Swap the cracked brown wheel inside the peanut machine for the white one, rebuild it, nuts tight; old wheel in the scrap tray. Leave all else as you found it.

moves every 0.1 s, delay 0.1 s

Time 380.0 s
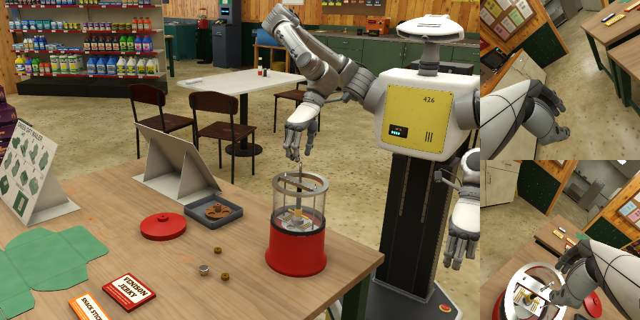C522 R541604527501600498427500432043t514521634i526580635m507580635r489544571e532518621 L624644455500600500550500587030t515473634i525427635m507426635r489456571e722564468

hold
Rt500499500i500502500m500499499
Rt499492501i498511502m499487492
Rt497481501i495522501m499473475
Rt496473499i493525499m500469455
Rt496477498i493520497m500480458
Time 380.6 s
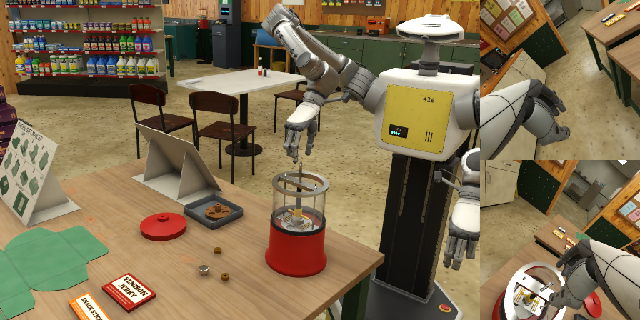C522 R541604527501600498427500432053t512509635i523597637m506559618r489544571e531518621 L624644455500600500550500587030t515473634i525427635m507426635r489456571e722564468

Rm501494476
Rm501498491
Ri499501500m501500495
Rm500501495
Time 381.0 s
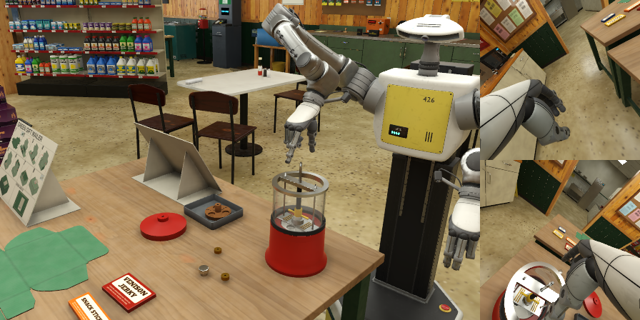C522 R541604527501600498427500432073t509490633i517612634m507546584r489544571e531518621 L624644455500600500550500587030t515473634i525427635m507426635r489456571e722564468

Rm500501497
R496499502t501504501i500498501
R485499503500501500500t501508501i499495501
R472499505500502500500t502510501i500492501
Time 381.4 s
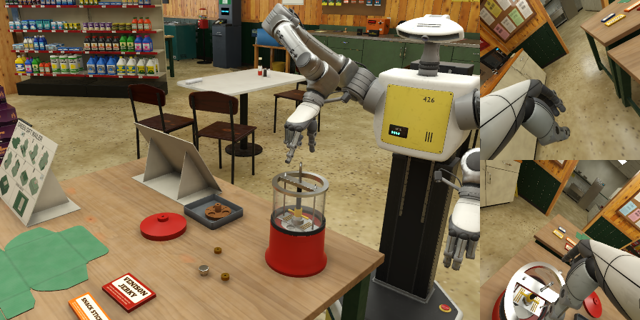C522 R540604527501600498427500432070t509492634i517610635m507547580r489544571e531519622 L624644455500600500550500587030t515473634i525427635m507426635r489456571e722564468

R458499507500504500500t502511500i500490500
R448499508500504501500t501509500i500490500
R444500509500505501500t502509500i500490500e491512514
R446505508500505501500t502509500i500490500e492512508
